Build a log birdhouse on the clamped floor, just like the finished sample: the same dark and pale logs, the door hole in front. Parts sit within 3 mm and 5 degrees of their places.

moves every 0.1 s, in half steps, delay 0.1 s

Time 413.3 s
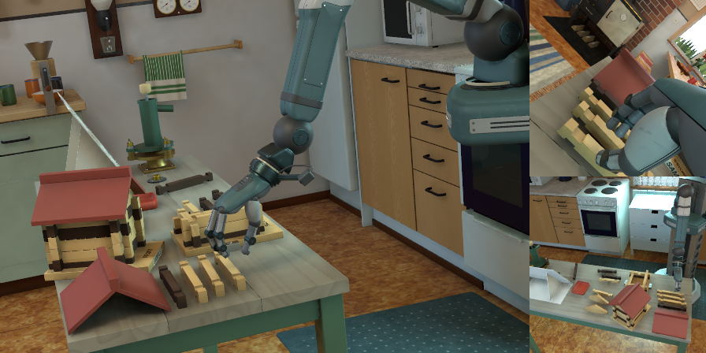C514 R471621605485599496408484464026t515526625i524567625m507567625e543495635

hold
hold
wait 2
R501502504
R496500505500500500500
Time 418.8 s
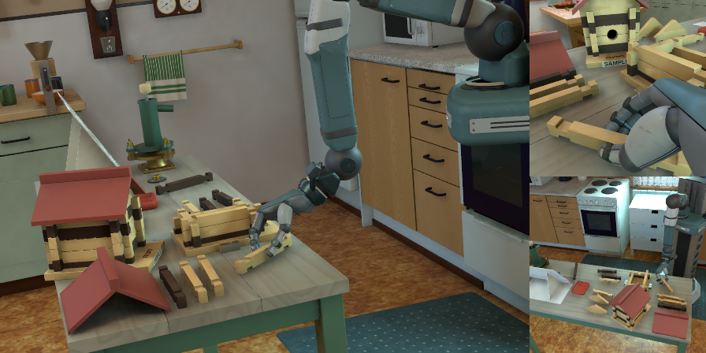C514 R485630630464573442418504556012t515533624i523560625m506560625e534505648

R530446565500514487500
R549446596500522480500
R563452611497528477500
R569458608497528477500
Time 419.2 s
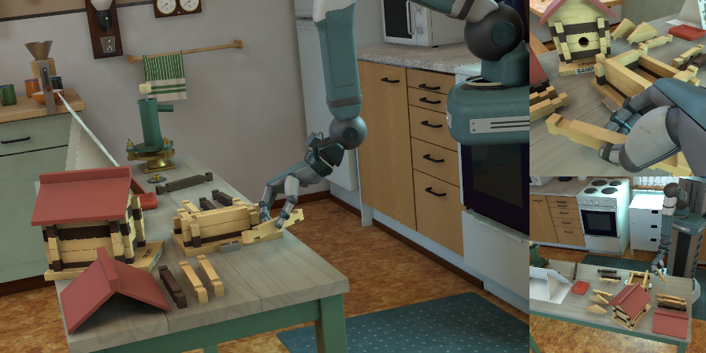C514 R494619647465577447428514568012t515533624i523560625m506560625e543489658

R563466591498524478500
R554474572498520481500
R532488544
R512498521
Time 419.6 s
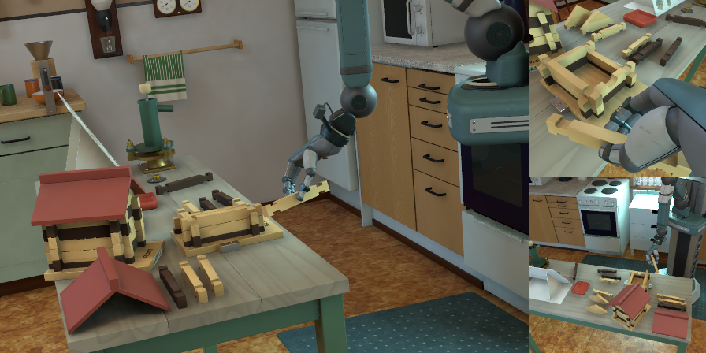C514 R504613661467580450440523577012t515533624i523560625m506560625e552479666

hold
hold
hold
R505500506499500498500t500510497i500495499m500496499
B501500502
